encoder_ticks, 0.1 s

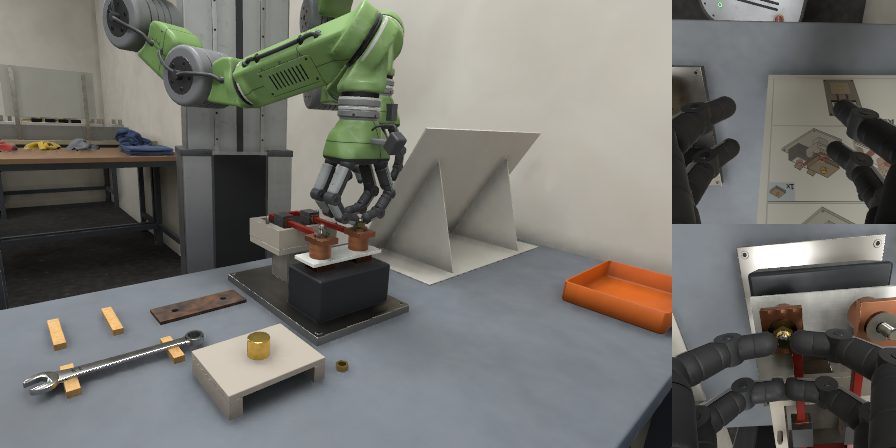R joints -33 -7 52 61 130 134 -116, 439 36 123, 0 0 -100, 16 -99 0, 8, tips 18 -12 130, 18 12 130, -18 7 128, -18 -7 128. L joints -6 -62 61 114 121 147 48, 258 179 170, 0 0 -100, -20 98 0, 71, tips 18 44 147, 18 -43 146, -18 -44 147, -18 44 146. Torso joints 821. Base. Camera 948 -262 271, -86 45 -25, 46 89 5
1672,1972,2635,2740,3531,3573,732,8,18,-12,130,18,12,130,-18,7,128,-18,-7,128,1983,1339,2740,3340,3426,3716,2598,71,18,44,147,18,-43,146,-18,-44,147,-18,44,146,821,0,0,2048

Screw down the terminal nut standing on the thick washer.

1662,2011,2573,2775,3516,3595,1063,0,18,-8,128,18,2,126,-18,4,127,-18,-4,127,1983,1339,2740,3339,3426,3717,2598,72,18,44,147,18,-44,146,-18,-44,146,-18,44,146,821,0,0,2048
